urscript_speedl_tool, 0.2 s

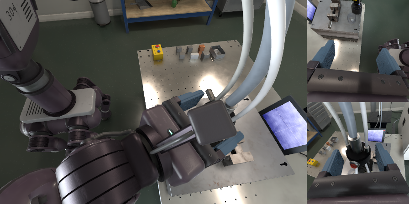R 91 204 89, 84 21 50, 51 1 -86, 72. L -69 181 650, 22 57 -79, -97 16 -16, 94. Camera 774, 0 86 51, 100 0 0

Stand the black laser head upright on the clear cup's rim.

speedl(in_tool([0.002, 0.004, 0.091, 0.00, 0.00, 0.00]), a=5) # right
rq_move(59) # right
speedl(in_tool([0.000, 0.000, 0.000, 0.00, 0.00, 0.00]), a=5) # left
rq_move(0) # left
